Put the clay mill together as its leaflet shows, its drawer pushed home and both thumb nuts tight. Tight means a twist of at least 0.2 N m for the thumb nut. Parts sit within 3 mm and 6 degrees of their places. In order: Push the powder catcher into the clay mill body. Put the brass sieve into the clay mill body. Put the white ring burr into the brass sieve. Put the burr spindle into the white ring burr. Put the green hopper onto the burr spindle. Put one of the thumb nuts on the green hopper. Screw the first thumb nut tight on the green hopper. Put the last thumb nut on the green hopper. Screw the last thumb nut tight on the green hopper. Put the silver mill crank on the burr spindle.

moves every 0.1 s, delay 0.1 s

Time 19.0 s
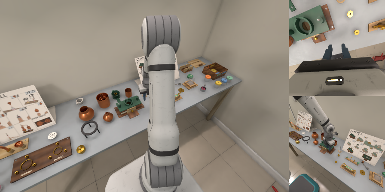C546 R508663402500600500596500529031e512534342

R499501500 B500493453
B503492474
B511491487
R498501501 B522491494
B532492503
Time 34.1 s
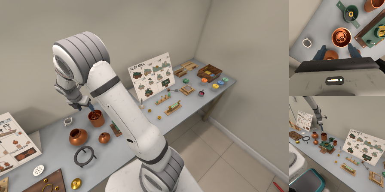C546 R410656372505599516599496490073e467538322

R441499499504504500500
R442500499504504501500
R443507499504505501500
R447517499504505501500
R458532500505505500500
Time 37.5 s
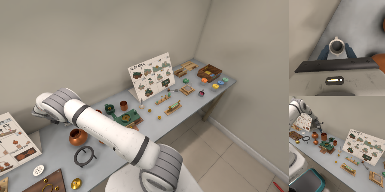C546 R367692375508595530596500473053e432584325

R500455500499495500500
R501448500499492500500
R504444500499491500500
R511446499499490499500
R525455499499488499500
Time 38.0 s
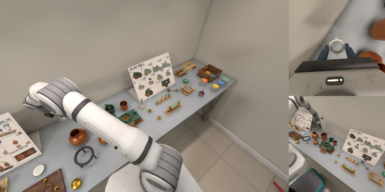C546 R367671375505596529598500482053e438570323

R538466499499488500500
R550479500499489500500
R554488500499489500500
R555495499499490499500
R556497499500491499500
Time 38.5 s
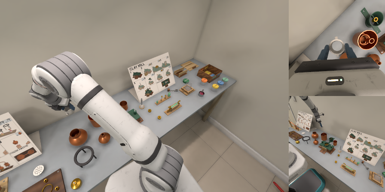C546 R390656374499596528600500505053e458545320

R557497499500491500500
R556497499500490500500
R556497499500490500500
R555497499500491499500
R556497499500491499500
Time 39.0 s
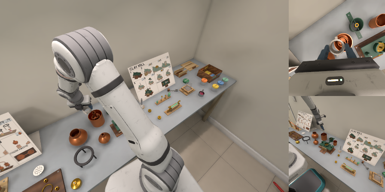C546 R415655374494596527598500520053e472534319

R556497499500491500500
R556498500500491500500
R556497500500491500500
R556497500501490499500
R556499499501490499500
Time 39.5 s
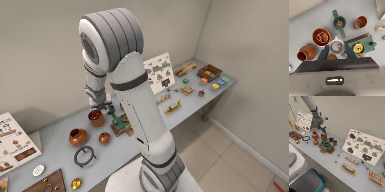C546 R447654374489596526593501538053e493524315

R553507499501490500500
R548514500501490500500
R532515501501492499500
R515512500501494499500
R505511500
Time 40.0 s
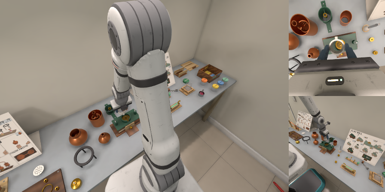C546 R468658373485596525586500552053e500523317

R503510500500497500500
R503510500500497500500
R503509500
R504510499501498500500
R504510500500498500500
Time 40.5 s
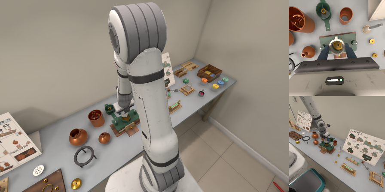C546 R470663373484595525583499556053e499525322

R504509500500498500500
R502508500500498501500
R502508499501498501500e498504508
R501508499500498501500
R501510500
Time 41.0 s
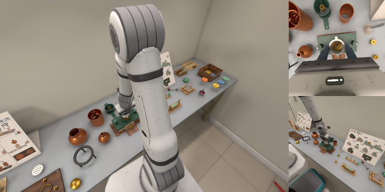C546 R471665373483595524581500558053e499525323

R502516500500498499500
hold
hold
hold
hold
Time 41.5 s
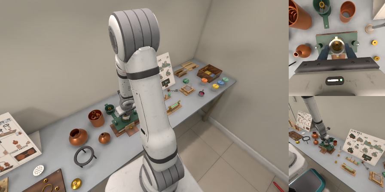C546 R471670373482595524580500560053e497528328

hold
R500500500
hold
hold
hold
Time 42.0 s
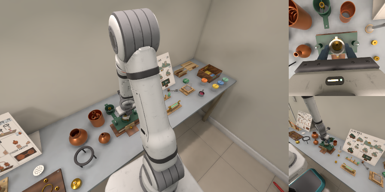C546 R471670373482595524580500560053e497528328

R500501500
R499504500500499500500
R499505500
R499506500500499500500
R500506500
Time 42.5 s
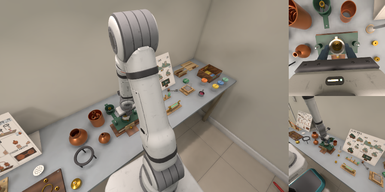C546 R471671373482596524580500561053e496529329

R500506500
R500506500
R500506499
R500506499
R500506499
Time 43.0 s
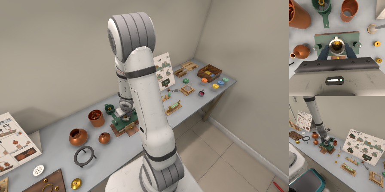C546 R471674374482596523579500561053e495531332

R500506500
R500505500
R500504500
hold
hold
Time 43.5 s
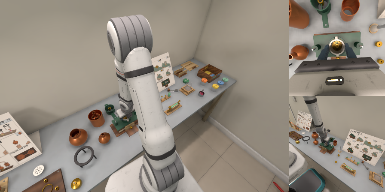C546 R470677374482595524579500561053e494533334

R500500500
hold
hold
hold
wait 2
R500500500500499500510
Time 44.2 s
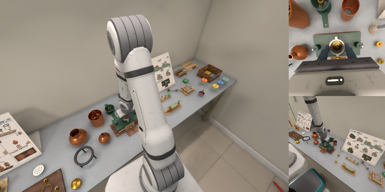C546 R471677374482595524579500561053e494532334

hold
hold
hold
hold
hold
R500496499499500500500
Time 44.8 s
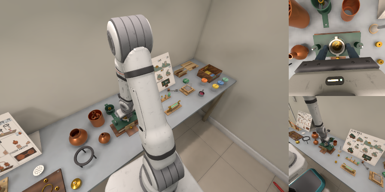C546 R471677374482595524579500561063e494532334

R500493499
R500490500
R500490500
R500490501499501499500
R501493501e502496495
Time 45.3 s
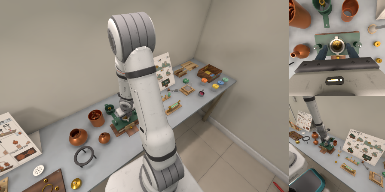C546 R471673373482595523579500561063e495529331

R500495502e504499493
R501497500
hold
hold
hold
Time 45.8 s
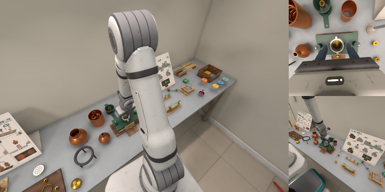C546 R471671374483596523579500561063e496529329

R500499499500500500467
R500498499
R500497500499500499500
R500497500e501499498
R499496500498500499500
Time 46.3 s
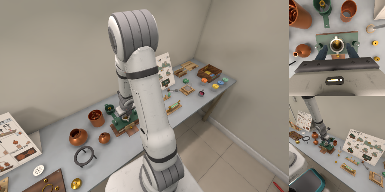C546 R471672373483596522579500561063e496529329

R500495499498500499500
R500490498497500498500
R501493499495500496500
R501492500491501493500
R505491502488502491500
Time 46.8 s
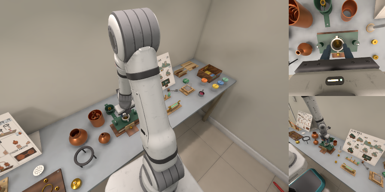C546 R471668373486597517579500561036e497528326

R513493514488502491500
R521497528490501492500
R528498539494500495500
R532498544
R534497546
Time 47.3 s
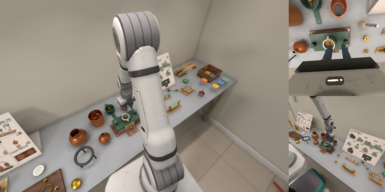C546 R480665385500600500580500559030e501532335

R534498547
R532499545
R528501540
R519506526
R509511512
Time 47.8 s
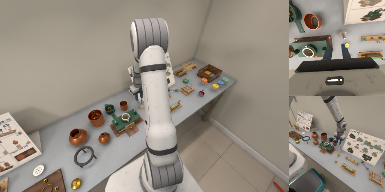C546 R496665407500600500580500559030e507538346

R502509503
hold
hold
hold
hold
R501510505499501500500
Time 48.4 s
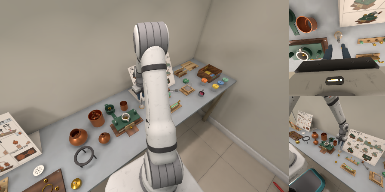C546 R497668409500600500580500559030e508539348

R503519509
R503522508
R501516504
R500508500
hold
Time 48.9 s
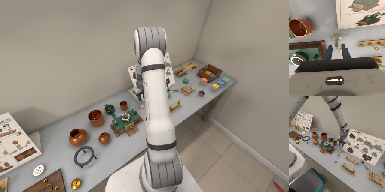C546 R498676411500600499581500559030e507545354

hold
hold
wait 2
R500500500500500500470
hold
hold
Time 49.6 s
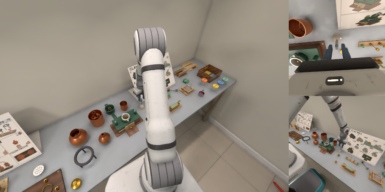C546 R498676411500600499581500559027e507545354

hold
hold
hold
hold
hold
R500486500
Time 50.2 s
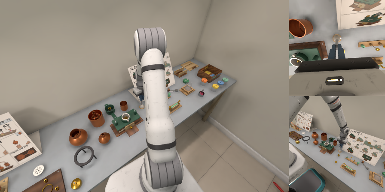C546 R498676411500600499581500559007e507545354

R500471500
R500454500
R499447498
R495445493
R489450484
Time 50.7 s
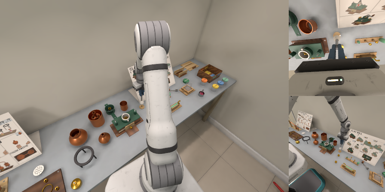C546 R497657411500600500581500559007e509534342

R480463472
R472476462500499500500
R467489455
R466496453
R467500452
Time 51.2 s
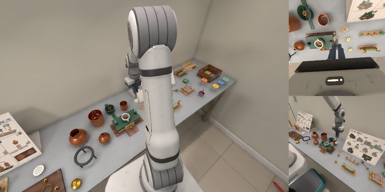C546 R485643394501600500580499559007e506525324

R467502454
R472512460
R478523470
R488526483
R495521493
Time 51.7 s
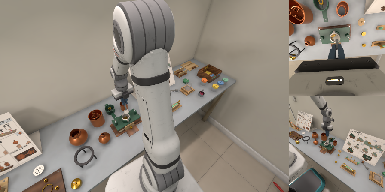C546 R472648375501600500580499559007e502523318

R500511498
hold
hold
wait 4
R500501500
R501503500
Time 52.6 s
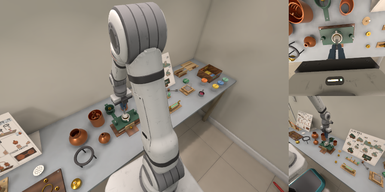C546 R471653373500600500580500559007e499524320

R501505500
R501506500
R501506500
R501505500
R500505500
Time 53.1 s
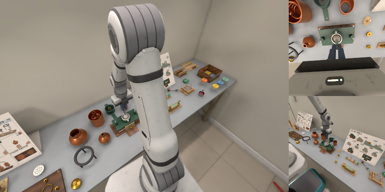C546 R472656373500600500580500559007e499525322

R500505500
R500505500
R500505499
R500505499
R500506500
